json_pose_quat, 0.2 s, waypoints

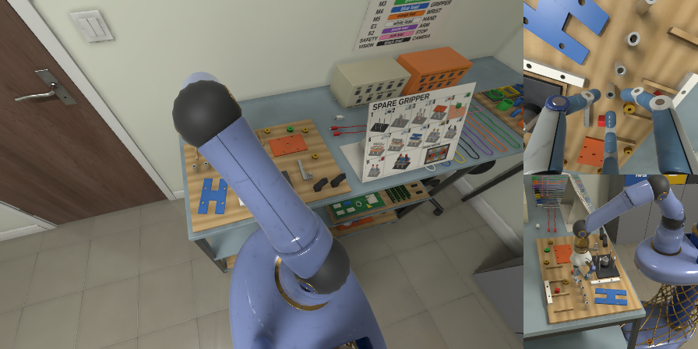R 531 119 83, -1 0 -100, 98 -18 -1, 35, tips 0 -25 146, 22 12 146, -22 13 146. Base. Head -15 57. Camera 7 133 727, 52 -14 -84, -27 -96 0
{"arm": {"position": [0.531, 0.119, 0.083], "rotation": [0.001, -0.767, -0.642, 0.003], "gripper": 0.035, "thumb": [0.000, -0.025, 0.146], "index": [0.022, 0.012, 0.146], "middle": [-0.022, 0.013, 0.146]}, "base": [0.000, 0.000, 0.000], "head": [-0.269, 0.999]}

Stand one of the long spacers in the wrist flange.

{"arm": {"position": [0.530, 0.120, 0.071], "rotation": [-0.002, -0.767, -0.642, 0.000], "gripper": 0.027, "thumb": [0.000, -0.022, 0.146], "index": [0.018, 0.010, 0.145], "middle": [-0.018, 0.011, 0.146]}}
